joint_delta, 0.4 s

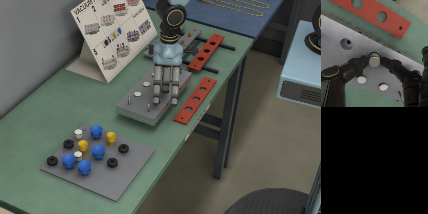R joints 8 41 18 127 -35 17 -69, 556 76 87, -1 3 -100, -32 95 3, 20, tips 0 -23 175, 30 102 173, 0 20 177, -30 97 176. Torso joints 661. Base. Camera 105 1472 1144, 25 -75 -62, -93 -35 5

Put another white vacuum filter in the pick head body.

R496504495499497495502485t500510497i500500500m500485494r500500500 B500500500
